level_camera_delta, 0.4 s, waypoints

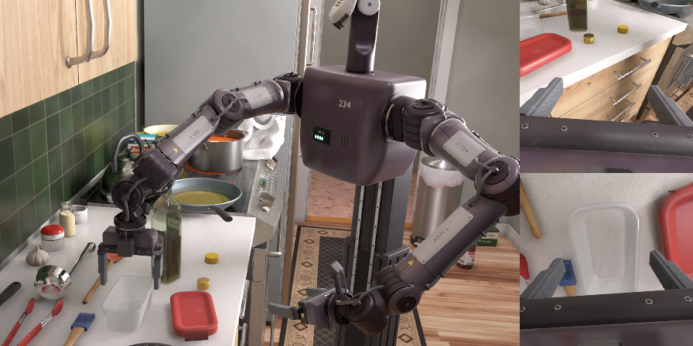R -258 636 1184, 0 100 -4, 100 0 -7, 110. L 108 658 1168, -65 30 70, 74 0 68, 110. Camera 718, 2 30 95, 100 -5 0

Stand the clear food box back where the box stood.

R500444502501499500500 L500500499500500500500
